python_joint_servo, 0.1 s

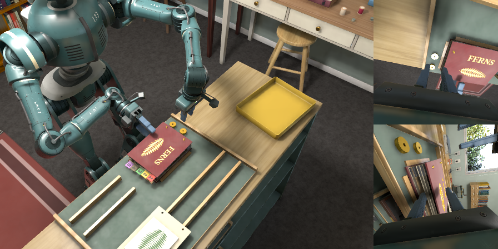R joints 52 23 -97 118 -22 -97 3, 453 -33 67, 95 0 -31, 31 1 95, 49. L joints 95 14 -99 61 106 -93 47, 538 77 137, -17 0 -98, 0 -100 0, 29. Torso joints 408. Base. Camera 1084 -568 1085, -42 49 -76, 76 64 0
right.servo_j([0.914, 0.400, -1.686, 2.062, -0.382, -1.694, 0.058])
right.gripper.move(0.049)
left.servo_j([1.664, 0.237, -1.720, 1.063, 1.842, -1.621, 0.813])
left.gripper.move(0.029)
torso.move(0.408)
base.move(0.000, 0.000, 0.000)

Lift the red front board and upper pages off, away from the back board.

right.servo_j([0.894, 0.396, -1.747, 2.016, -0.540, -1.688, 0.115])
right.gripper.move(0.033)
left.servo_j([1.663, 0.237, -1.720, 1.062, 1.842, -1.621, 0.812])
